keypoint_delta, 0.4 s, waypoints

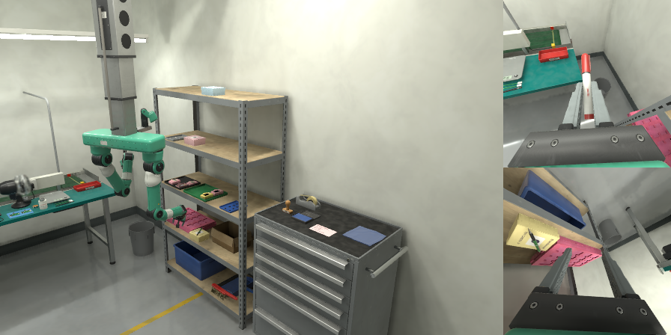R -531 1209 2447, -26 72 65, -95 -32 -2, 60. L -961 844 2654, -41 54 73, 84 -7 53, 15. Base. Camera 1390, 0 30 95, 100 -1 0

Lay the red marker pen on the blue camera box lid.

R500392500 L500393500487500492513498508
